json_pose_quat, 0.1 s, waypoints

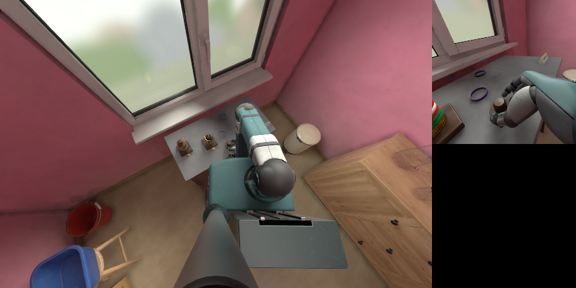R 386 76 24, 49 60 -62, 77 -63 0, 28, tips 15 17 124, 15 76 125, 6 43 74. Camera -4 174 1023, 36 0 -93, 1 -100 0
{"arm": {"position": [0.386, 0.076, 0.024], "rotation": [0.185, -0.814, -0.387, -0.392], "gripper": 0.028, "thumb": [0.015, 0.017, 0.124], "index": [0.015, 0.076, 0.125], "middle": [0.006, 0.043, 0.074]}}

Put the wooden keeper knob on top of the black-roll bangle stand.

{"arm": {"position": [0.386, 0.076, 0.020], "rotation": [0.184, -0.815, -0.386, -0.391], "gripper": 0.023, "thumb": [0.015, 0.020, 0.124], "index": [0.015, 0.074, 0.126], "middle": [0.006, 0.044, 0.074]}}
